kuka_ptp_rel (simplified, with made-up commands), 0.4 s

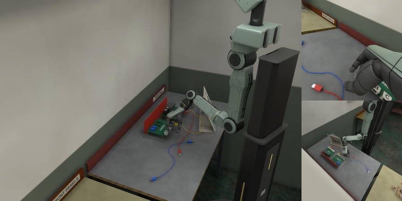R joints 2 -6 111 40 -91 -37, 426 142 110, -26 23 -94, 67 74 0, 17, tips 20 31 149, 20 82 150, 8 52 90, -13 48 79. Torso joints 765. Base. Camera -705 1316 1221, 67 -57 -48, -66 -75 -1

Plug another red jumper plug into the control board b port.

PTP_REL {A1 -0.08, A2 1.17, A3 -1.76, A4 -0.05, A5 0.11, A6 0.00}
SET_base({forward -68.7, left 0.0, turn_left -0.04})
